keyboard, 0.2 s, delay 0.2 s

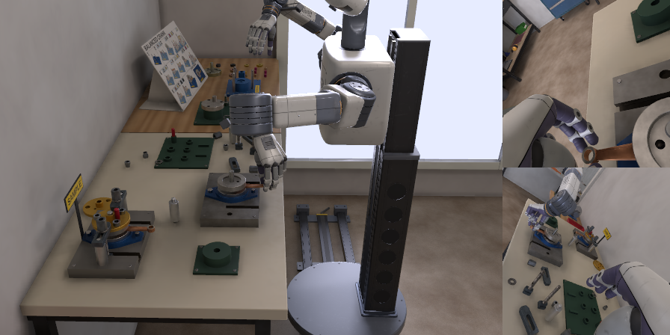R 40 561 1876, -11 95 -28, -36 -30 -88, 96, tips 15 -12 123, 21 106 124, 4 106 125, -13 107 122, -28 104 102. L 34 779 1319, 0 100 1, -40 -1 92, 19, tips 15 -30 124, 24 -64 126, 6 -63 125, -10 -40 66, -21 -39 60. Camera 842, -1 48 88, 100 1 0

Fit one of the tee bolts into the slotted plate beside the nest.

-
